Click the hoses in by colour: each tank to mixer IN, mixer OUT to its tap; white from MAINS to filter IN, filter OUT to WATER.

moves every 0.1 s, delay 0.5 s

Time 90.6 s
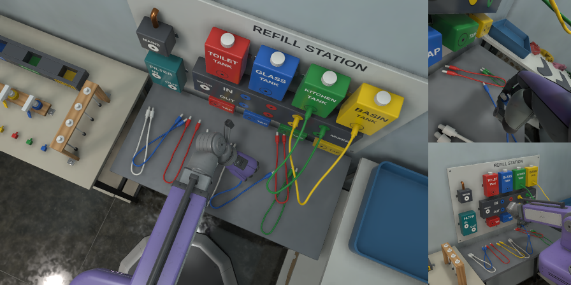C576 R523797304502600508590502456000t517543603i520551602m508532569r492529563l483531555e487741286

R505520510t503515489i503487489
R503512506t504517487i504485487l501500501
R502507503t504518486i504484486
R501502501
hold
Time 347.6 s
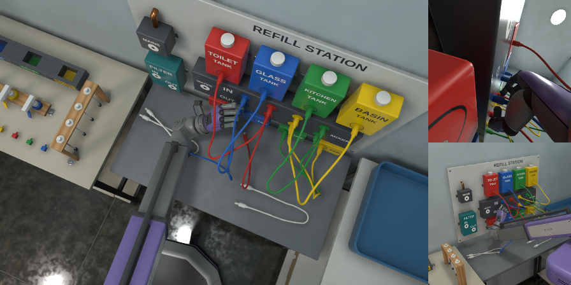C576 R521762340600498508498400496008t517528604i517568606m507534580r492530573l482531565e467778311

R481507491491496516500t500501500m500501501
R484511493488494522500
R485513495486493527500
R486514495484492529500
R486516495483490530500
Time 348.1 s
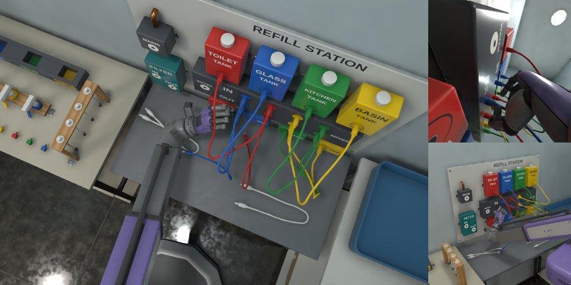C576 R511763338599503510503400499008t517528604i518567606m506536586r491532579l482532569e457776307

R487517494483489530500
R486518493484488529500
R485518491484486528500
R484519490484485527500
R483522488484483527500
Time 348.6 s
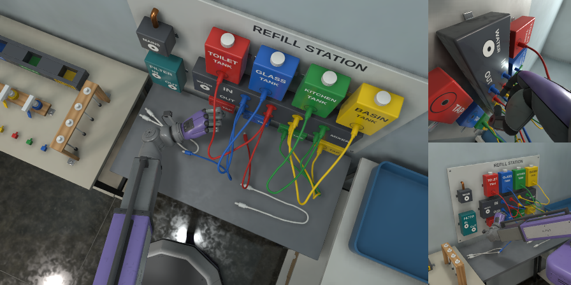C576 R503772336586549515544414526007t517529604i518567606m506536587r491531579l482532570e447759294

R482523488486480525500
R481525486487478523500
R480526485489477521500
R480527484491477518500
R481527484494477514500
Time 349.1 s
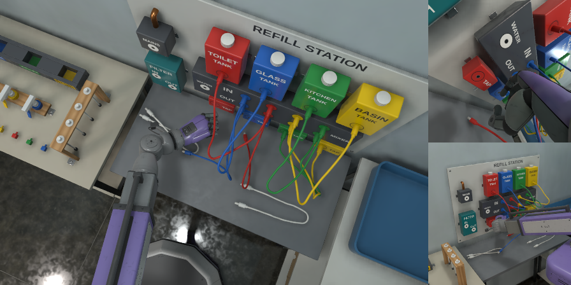C576 R494783331550586512566454560007t517529604i518566606m506536587r491531579l482532570e450743282

R481527483496477511500
R482527484498478508500
R482528484501480505500
R486528486502484503500
R490527489502489501500
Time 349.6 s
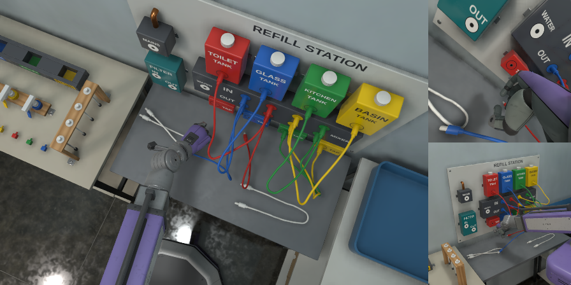C576 R482797324515599508546486588007t517529604i518566606m506536587r491531579l482532570e459742271

R495523493501493500500
R498517496501496500500
R500509498
hold
hold
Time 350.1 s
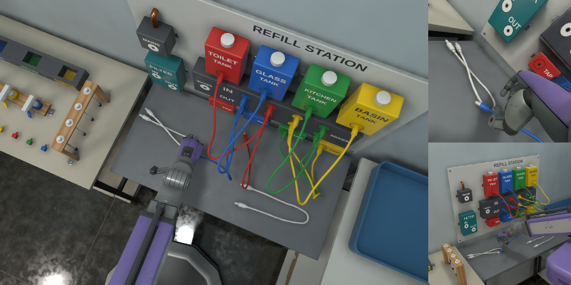C576 R474810318505599512518487597007t517529604i518566606m506536587r491531579l482532570e463752263

R500500499
hold
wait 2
R502503502
R503507505
R504512506
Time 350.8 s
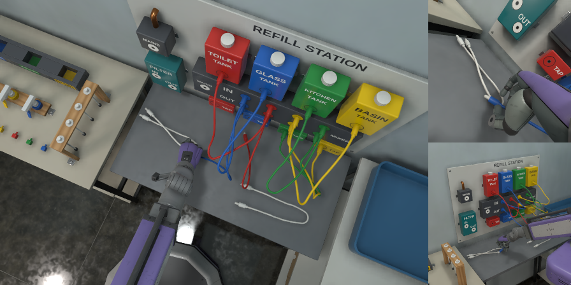C576 R473815317505599513515486598007t517529604i518566606m506536587r491531579l482532570e464757262

R504515505
R503513503
R502508501
R501503499
R501501499
hold
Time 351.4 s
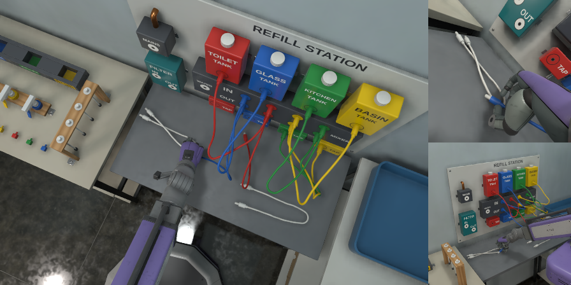C576 R474820319505599513515487598007t517529604i518566606m506536587r491531579l482532570e465761264

R500499500499499500500
hold
R500499500500500500500
hold
R501500499
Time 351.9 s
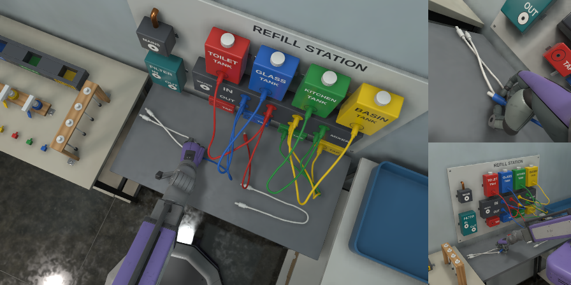C576 R475822319505599513515486598007t517529604i518566606m506536587r491531579l482532570e465763265

hold
hold
Rt500501499i500498499
Rt500504500i501495499
Rt500504500i501495499
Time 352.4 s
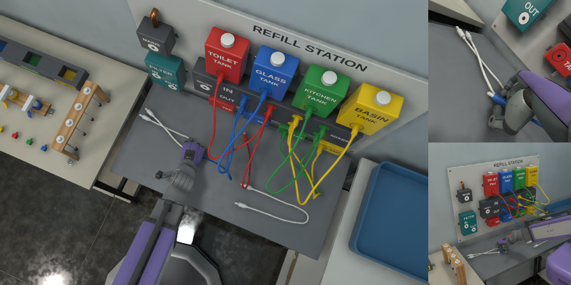C576 R475822320505599512515487598007t517529604i518566606m506536587r491531579l482532570e465763265

Rt500504500i501495499
Ri500495499
Rt500501500i500499500
Rt501508496i502490495m500499498r500499497l500500499
Rt502518489i504482487m500498496r500499496l501499497
R500499500t504527480i506475477m500498496l501499496
R500496500t504527481i506476478m500498496r500499496l502499496
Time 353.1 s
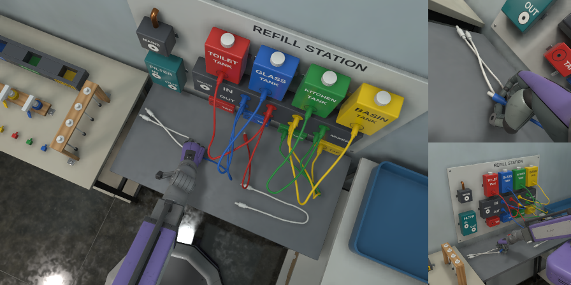C576 R475822319505599512515487598001t517533604i519561605m506536587r491531579l482532570e465763265

R499493500m500498496r500499496l502500496
R500489502501501499500m500498496r500499496l501500496
R501486503501503498500i506476479m500499496r500499496l501499496
R502485504502505497500t505526480m500499496r500499496l500499496
R503486505504507496500m500499496r500499496l500500496
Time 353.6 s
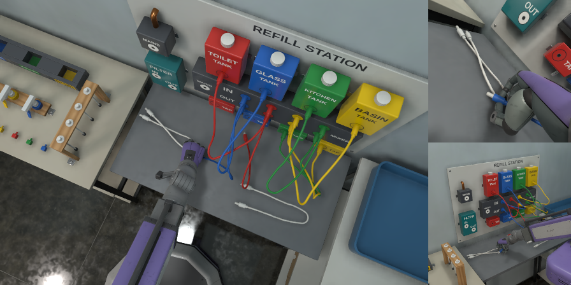C576 R475822320505599512515487598000t517535603i519558603m506535583r491531576l483531567e465762265

R504488506505507496500m500499496r500499496
R504491506505507496500m500499496r500499496l500500498
R504494506505507496500r500500496
R503495506505507496500m500500497r500500496
R504494506505508495500
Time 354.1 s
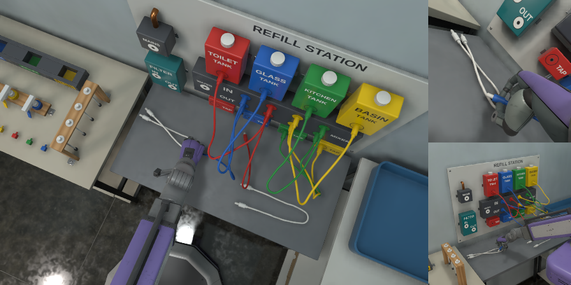C576 R475816321509599514519485597000t517536604i519558603m507532577r491529571l484530560e463758265

R505493507505510494500
R508492509507513493500m500501498r500500497l501501500
R512490511509516491500
R516486513512518489500
R520482515515521486500
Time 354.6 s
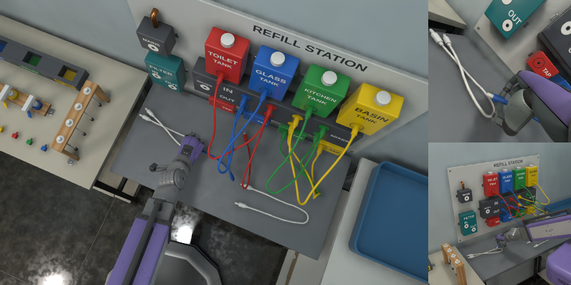C576 R477813325518596520529475592000t517536604i519558604m507532572r492528566l483530557e458758266

R523479515517523485500
R525479513518524485500
R527481510517524485500
R529482507517524484500
R531483503516525484500
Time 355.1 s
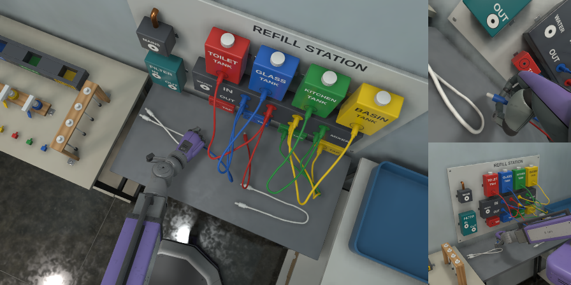C576 R484807330538589527546457577000t517536604i519558604m507532570r492528565l484531556e451762273

R532484498516525485500
R533485494516525486500
R535485491516525486500
R536486490514523487500
R534487491511519489500
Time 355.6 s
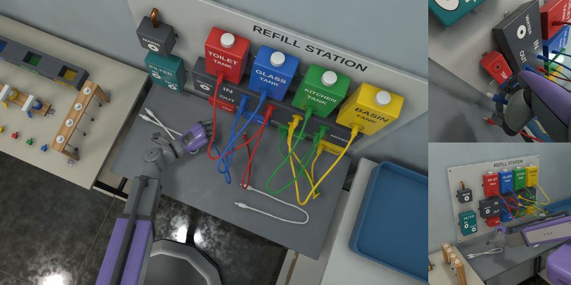C576 R498796336570566528555426538000t517536604i519558604m507532570r492528565l484531556e447772288

R530489493508514492500
R525491496506510494500
R518494499
R511496500501503498500
R505498500
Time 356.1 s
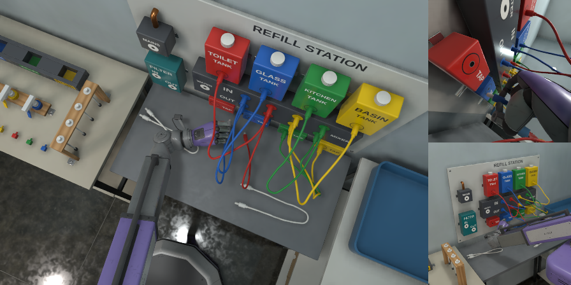C576 R515788332590542510542409497000t517536604i519558604m507532570r492528565l484531556e456780304

R502499500
hold
hold
hold
R501500500
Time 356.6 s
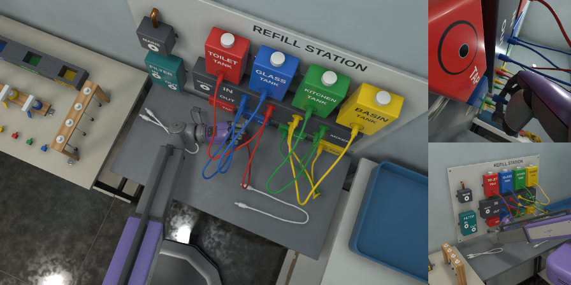C576 R524785331594534501534407485000t517536604i519558604m507532570r492528565l484531556e464781310

R502501502
R503501503501499500500
R504501504
R504500505
R504499507
R503499507
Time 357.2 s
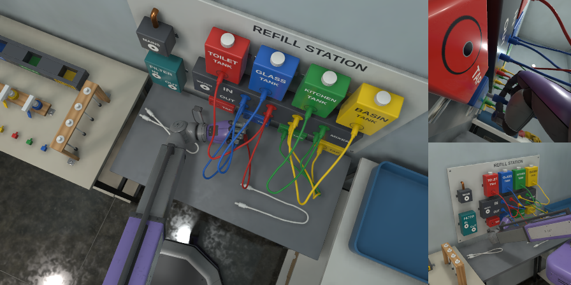C576 R525785332594534501534407485000t517536604i519558604m507532570r492528565l484531556e464781310

R504500508502500500500
R504501509504499499500
R505501509505499498500
R505501510505498497500
R505502512505498497500
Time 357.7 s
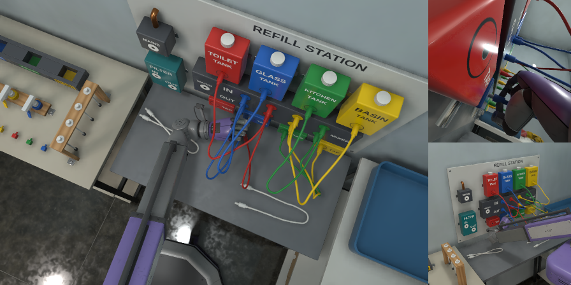C576 R527785335594534502534407485000t516536604i519559604m507532570r492528565l484531556e465782313

R504502511504499498500
R504502509
R504501508
hold
R504499508
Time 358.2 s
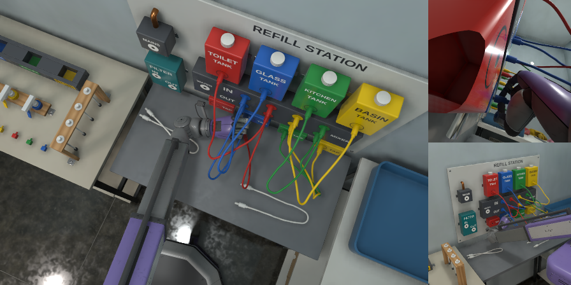C576 R528785338595530507531407478000t513538603i519559604m507532570r492528565l484531556e467784316

R504499507498499501500
R503498505497499502500
R502498502496499502500
R501499500496499502500
R500500498496499501500
R500500498
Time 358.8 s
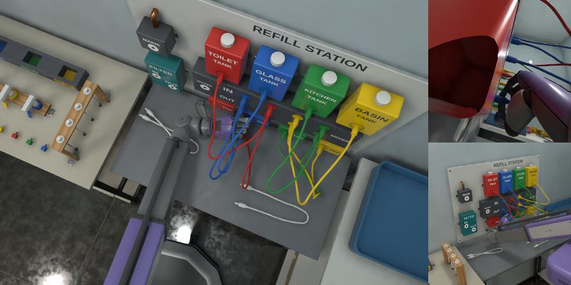C576 R528785338595529508530408476000t513538603i519559604m507532570r492528565l483531556e467785316

hold
hold
hold
Rt506524482m500500501r500501499l500500502
Rt505516489i504482487m500500503r500501502l500500504
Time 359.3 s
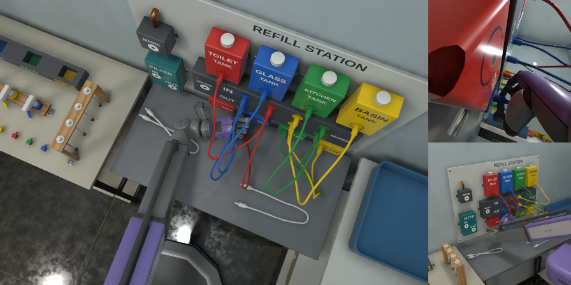C576 R527785337595531508532407482000t515537603i519559604m507532570r492528564l484531556e467783313

Rt502502498i500497498m500501510r500502509l499501508
Rt502493502i499506501m500503514r500501507l500500511
R500499499t502491502i499507501l499501510
Rt502490502i499506501r499501504
Rt501496499m499501503r499501505l500500504
Rt500500499i500501500m499501503r499502506l500501503
R500499499i500499500r499502506
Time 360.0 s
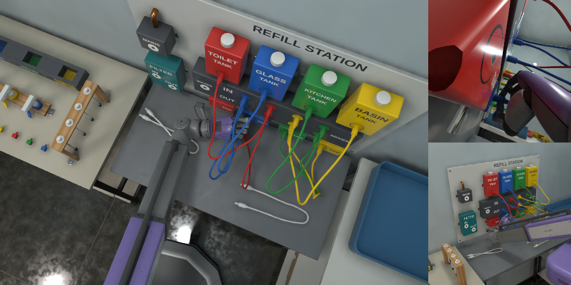C576 R527785337595532508533407482000t516536604i518562604m507533578r492530571l483532563e466783313

R498498499m500501503
R494498499500500501500m500501502r500502503l501500501
R488498499499499501500
R481499498498499502500r501500499
R476503497496498504500m500500499r500499497
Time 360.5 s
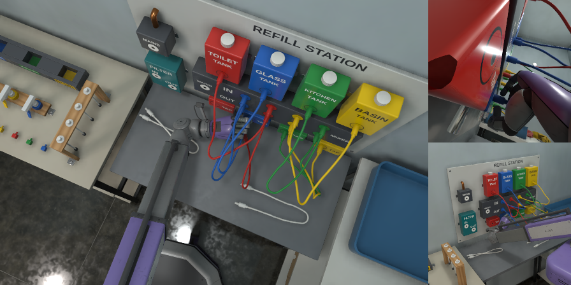C576 R527785337595532508532407482008t518528604i518567605m506536586r491531578l481532570e466783313

R474508495493497507500
R476514494488495511500r500499498
R482519494484494515500
R489523495481493518500
R494526495479492520500
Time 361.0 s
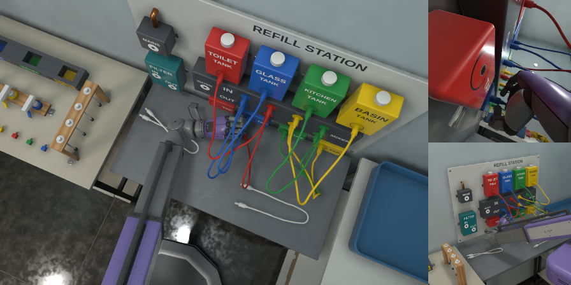C576 R520785337593535508536408485008t517529604i518567605m506536587r491532580l482532571e460782311

R499527496478491522500
R504526496478490522500
R509525497478490522500
R512524498478490521500
R516520499481492518500
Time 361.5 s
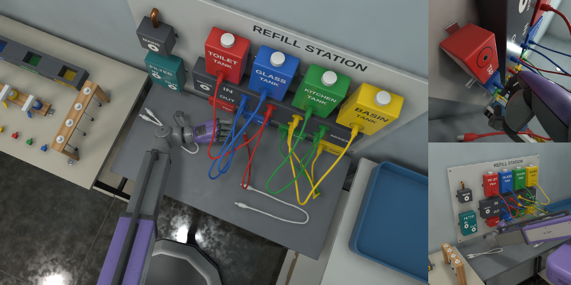C576 R511797334580559504558420515007t517529604i518567605m506536586r491532579l482532570e452776303

R518517499485493515500
R518512500490495511500
R517507500494496507500
R513504499496498504500
R508502499498499502500
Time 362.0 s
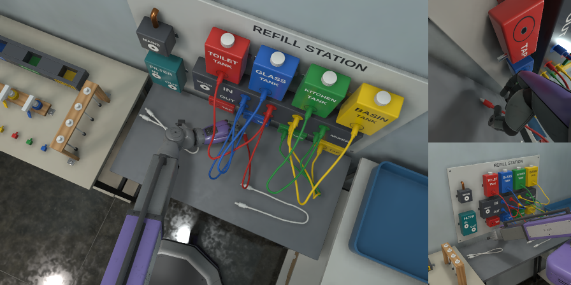C576 R515811333555582487576457550007t517529604i518567605m506536586r491532579l482532570e463768300

R503500499
hold
hold
R504502499501499500500
R508505498502499501500
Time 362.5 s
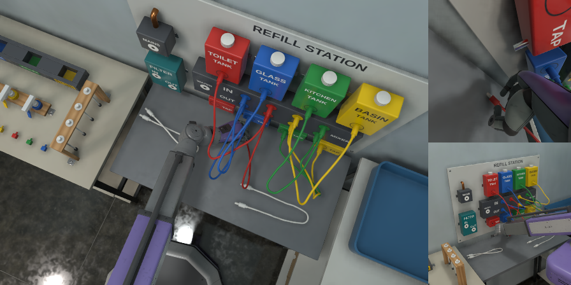C576 R521815333546587480577473558007t517529604i518567605m506536586r491532579l482532570e473767301

R511509497502499501500
R512511496502499501500
R510510497
R507506497
hold
hold
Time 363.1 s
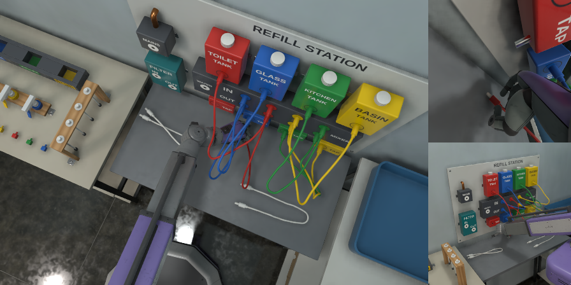C576 R524817332545587482576472558007t517529604i518567605m506536586r491532579l482532570e475768300

hold
hold
Rt500502500i500498500
Rt500505500i501495499
hold
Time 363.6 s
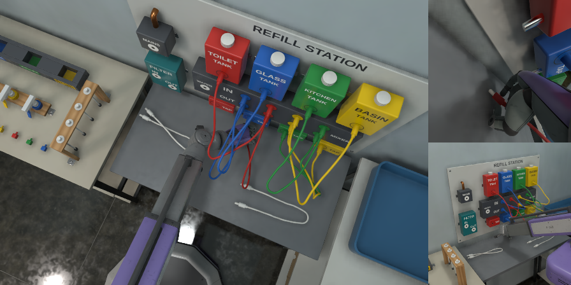C576 R527820332545588484576472559007t517529604i518567605m506536586r491532579l482532570e478771299

Ri501495499
Ri500495499
Rt501502497i501495497r500499498
Rt502514491i503486490m500499496r500499496l501500497
Rt503524484i505479483m500498496l501499496
Rt503525484i505478482m500498496r500499496l502499496
R498498499t504525484i505477482m500498496r500499496l502499496
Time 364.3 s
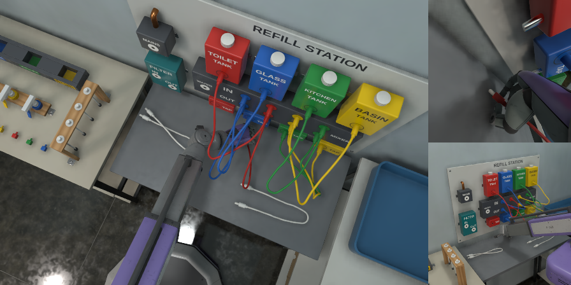C576 R527820332545588484576472559001t517533605i519561605m506536586r491532579l482532570e478771299

R494496500t505525484m500498496r500499496l501499496
R487493501501501501500m501499496r500499496l501499496
R480491502503503502500i505477480m501499496r500499496l501499496
R473488503506507503500i506476479m500499496r500499496l501500497
R468486504508511504500i506476478m500499496r500499496
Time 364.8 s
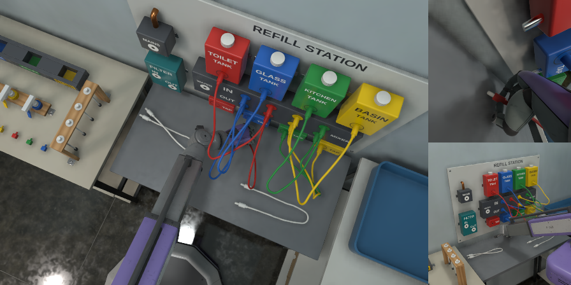C576 R527820331545588484576472559000t516536602i519558602m506534582r491531575l483531565e478771299

R466484505511515506500m500499496r500499496l500501498
R467483505514518508500
R470482505516521509500m500500497r500500496l500501499
R473480505517523510500
R477479505517523510500
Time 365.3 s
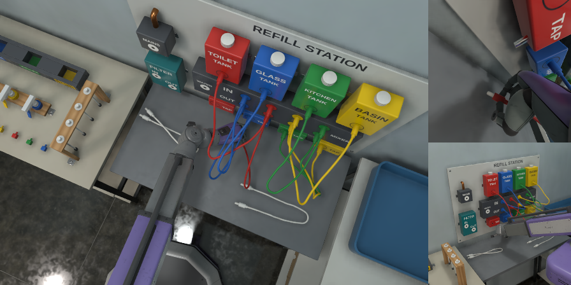C576 R516816333540590486582471550000t517537603i519559604m507532575r492529570l484530560e469766301

R480476505518523510500m500501498r500500497l500500499
R484473505518524510500
R486469505518524510500
R490467507516521509500
R493468508513517508500
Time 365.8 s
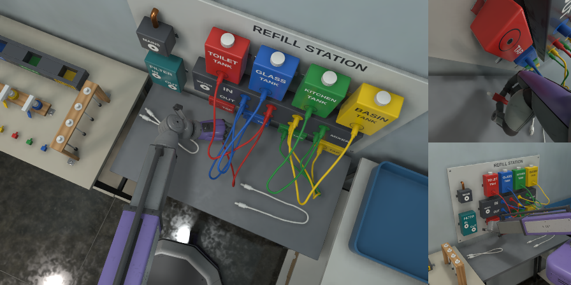C576 R500807337524597501597476510000t517537603i519559604m507532571r492529566l483531557e458756306

R497474508509512506500
R499479509506508504500
R501487507503504502500
R502493505
R502497502
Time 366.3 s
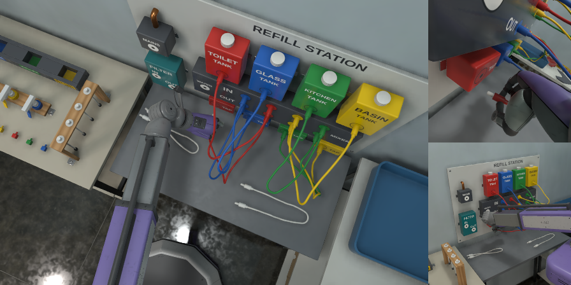C576 R493792341513597523595495469000t517537603i519559604m507533570r492528565l483531556e456740310

hold
hold
hold
hold
R501501501502500499500
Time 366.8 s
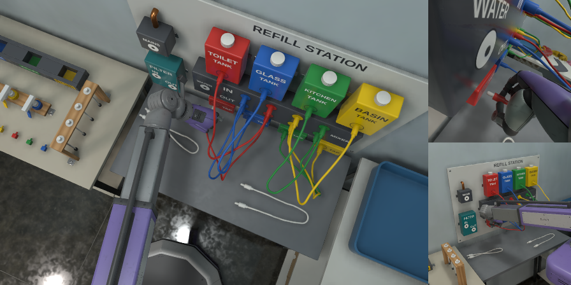C576 R493786344511596527592500461000t517537603i519559604m507533570r492528565l483531556e457734314

R502503502503499499500
R502503503503498499500
R503501503
R503500505
R504500507
R504500508501501499500t506523484r500500498l501500501
R503499508502502499500
R503499508503503499500
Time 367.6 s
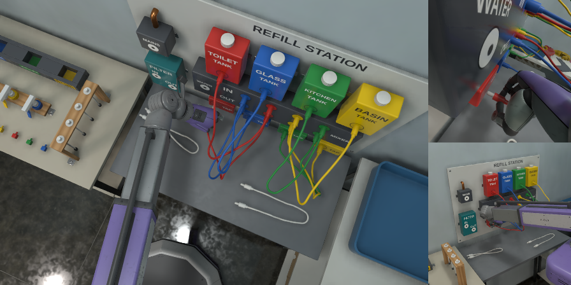C576 R494788346512595530593500463000t517537603i519559604m507533570r492528565l483531556e457736313

R503499509505504498500
R504500511507505497500
R504500513507505497500t506523483l500500501
R503500510505504498500t506524483i507475478
R503500509
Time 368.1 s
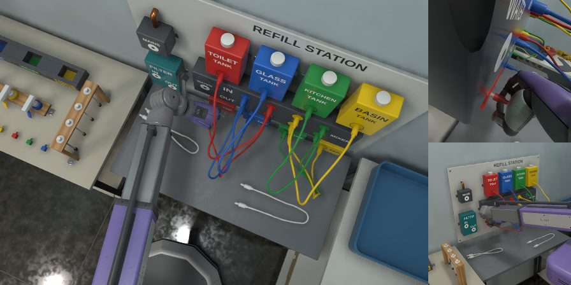C576 R495788349513594531592500461000t516537602i519559604m507533570r492528564l483531556e458737317

R503500509
R504500509
R505500508
R506500507500498500500
R505500505500497500500
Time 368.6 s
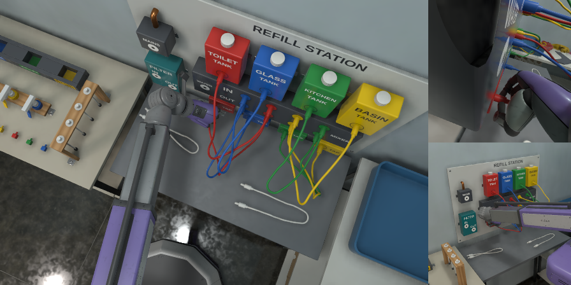C576 R496788351520590539589500454000t513538601i519560604m507533570r492528564l483531556e456739317

R504500502499496500500
R502500500499495500500
R500500498499495500500
hold
R501499499
hold
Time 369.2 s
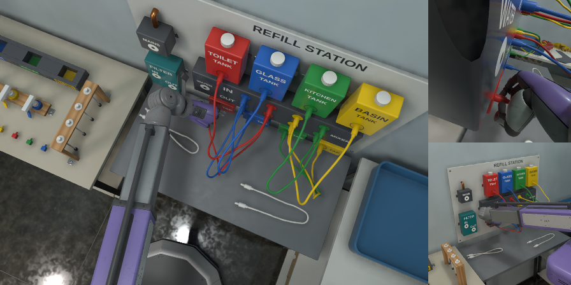C576 R496788351520589540590500456000t513538601i519560604m507533570r492528564l483531556e456738316

hold
Rt506521486i506476480m500500501r500501500l500500502
Rt504511495i503486491m500501507r500500503l500501505
Rt502497502i500501499m499502512r499502510l500500511
Rt502491504i499506501m499503513r499501508l499501513
Rt502490504i499507501r499501507
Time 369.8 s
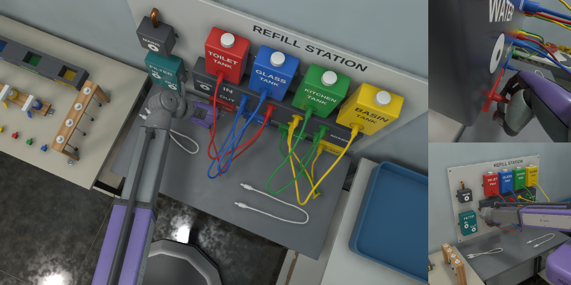C576 R496788351518590540592499460000t515538602i519560604m507533570r492528564l483531556e456738314

Rt502492502m500501505r499502505
Rt501498499i500502500m500502504r500502506
Rt500501498m500502504r500502506
R500498499i500499500m500502505r500502505
R499494497m500502505
R497487495
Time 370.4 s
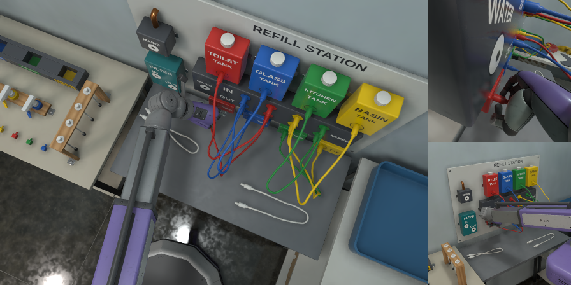C576 R496787351518590540592499460007t517529606i518566605m506535583r491530575l481531569e457738314

R492479491m500500501r500500499
R486474487m500499499r500499497
R481473485m500499498
R477480488500497501500r500499498
R472491493498491502500
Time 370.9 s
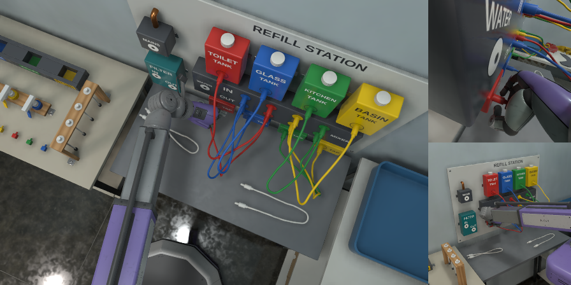C576 R495786350518590540592500460008t517529604i518567605m506537588r491533581l482532570e456736313

R466505500495482503500
R461520507493474503500
R456531513493468504500
R454536515493465506500
R452538515493464507500
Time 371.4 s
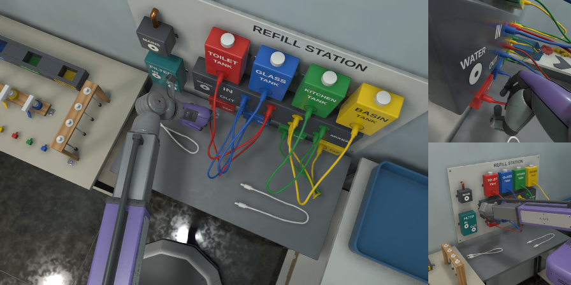C576 R486775345516590540593500463007t517529604i518566605m506536587r491532579l482532570e448727306

R453538514494464508500
R452538514494465510500
R451540514493465513500
R455538513494469513500
R464535509495476512500
